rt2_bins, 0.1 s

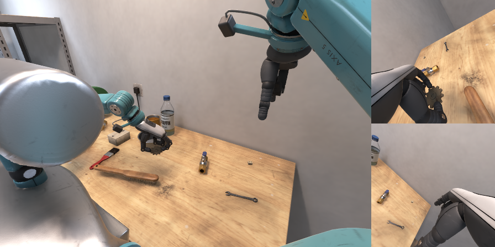R 464 -278 369, 0 0 -100, 100 0 0, 72, tips 15 -12 123, 16 105 124, 6 43 74. L 477 72 101, 0 0 -100, -63 78 0, 24, tips 17 -20 107, 17 -73 108, 6 -45 63. Camera 75 -318 501, 75 48 -45, 54 -84 0

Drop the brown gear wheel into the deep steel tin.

0 128 128 128 128 128 128 65 128 128 128 128 128 128 128 128 128 140 142 128 129 128 140 231 128 128 128 128 128 128 128 128 128
